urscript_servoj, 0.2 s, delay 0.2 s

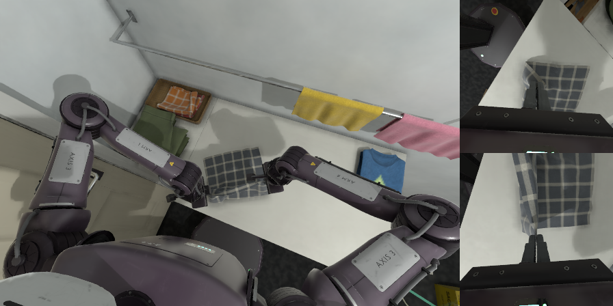R joints 83 50 -114 114 -56 -13 36, 385 -165 155, 3 14 -99, 92 38 8, 3. L joints 90 18 -127 124 -59 -25 123, 284 74 149, 8 -1 -100, 92 39 8, 2. Torso joints 891. Base. Camera 213 -127 988, 29 15 -94, 22 -97 -9
servoj([1.4488, 0.8773, -1.9876, 1.9849, -0.9816, -0.2259, 0.6301]) # right
rq_move(249) # right
servoj([1.5645, 0.3192, -2.2135, 2.1561, -1.0238, -0.4307, 2.1394]) # left
rq_move(250) # left
set_torso([0.891])
set_base([0.000, 0.000, 0.0000])

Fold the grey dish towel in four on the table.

servoj([1.4022, 0.7767, -1.9733, 1.8293, -0.9301, -0.2040, 0.5826]) # right
rq_move(255) # right
servoj([1.5388, 0.3771, -2.2404, 2.0601, -0.9632, -0.4356, 1.9850]) # left
rq_move(255) # left
set_torso([0.890])
set_base([0.000, 0.000, -0.0003])
